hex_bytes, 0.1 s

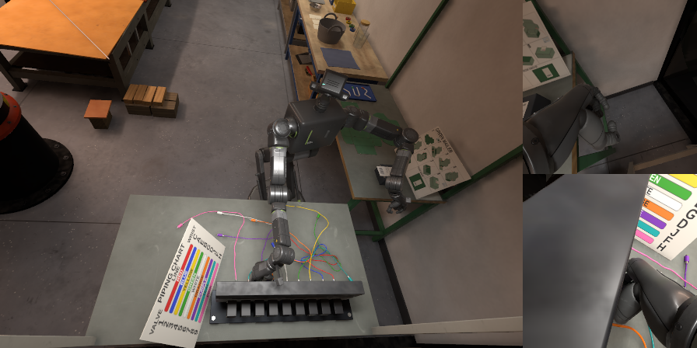R 181 1164 203, 23 91 -34, -97 24 1, 1, tips 17 35 106, 18 57 108, 7 45 62, -10 42 56, -22 42 51. L 905 1093 570, -7 93 -36, -99 -12 -12, 14, tips 17 -27 106, 17 -68 108, 6 -44 74, -10 -41 66, -21 -39 60. Base. Camera 2057, 12 81 57, 99 -15 0

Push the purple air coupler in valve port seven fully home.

8028097FD800800800FFF800800800800800800800800800800800800800800800800800800800800800D95800800800800800800800800800800800800800800800800800800
